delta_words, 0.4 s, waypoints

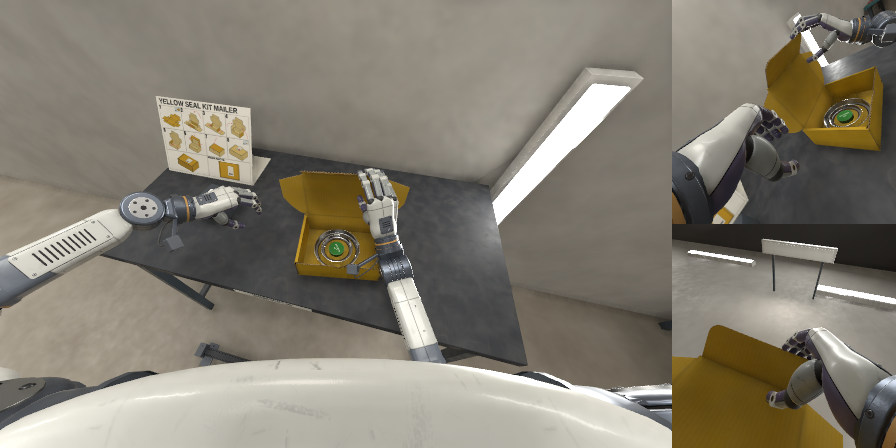R 66 411 418, -32 2 95, -1 -100 2, 72, tips 15 5 124, 21 92 125, 3 93 125, -13 92 122, -28 93 108. L -240 484 380, 35 91 25, -74 43 -52, 46, tips 15 -16 125, 21 -77 125, 4 -77 125, -13 -78 121, -27 -80 109. Base. Head 0 54. Camera 687, 0 80 59, 100 0 0

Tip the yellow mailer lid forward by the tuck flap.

R left 4 down 48 near 47 tipnear 13 tipright 4 close 6t500499500i500491501m501495500r501498500l501494501 L left 1 down 1 away 3 tipaway 0t500500500i500500500l500500500 B500500500 E501500
